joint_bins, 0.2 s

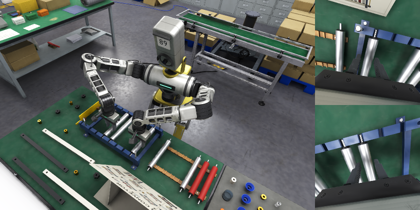R joints 120 50 -120 114 -75 77 67, 400 -208 91, 0 0 -100, -16 -99 0, 39. L joints 116 9 -115 90 -62 71 61, 429 -5 97, 0 -1 -100, -16 -99 1, 39. Torso joints 293. Base. Camera 948 293 997, -65 -26 -71, -42 91 5

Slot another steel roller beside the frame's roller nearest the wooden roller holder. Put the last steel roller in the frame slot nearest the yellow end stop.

129 103 141 116 142 132 140 91 135 157 126 141 126 135 114 91 128 128 128 128
